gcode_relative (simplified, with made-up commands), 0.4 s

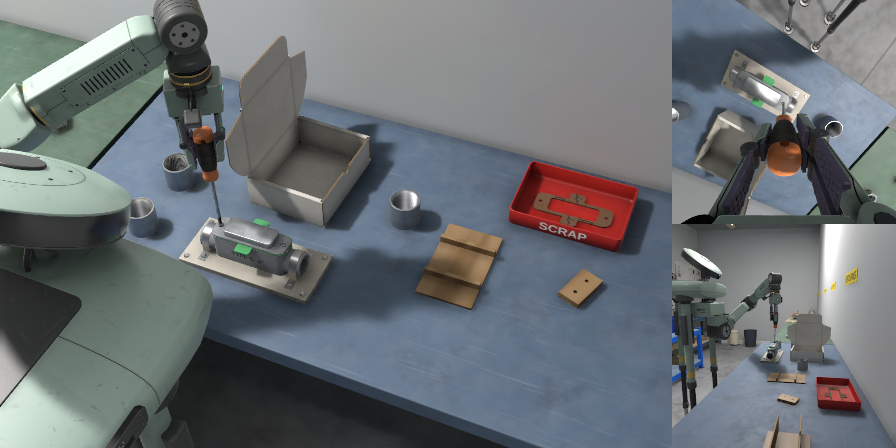R 571 74 240, 0 0 -100, -51 86 0, 31. Base. Camera -342 -640 1249, 61 32 -72, 43 -90 -5

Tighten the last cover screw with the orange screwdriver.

G91 G1 X-1.9 Y-0.3 Z-0.4 A0.1 B0.0 C49.5 S0.2
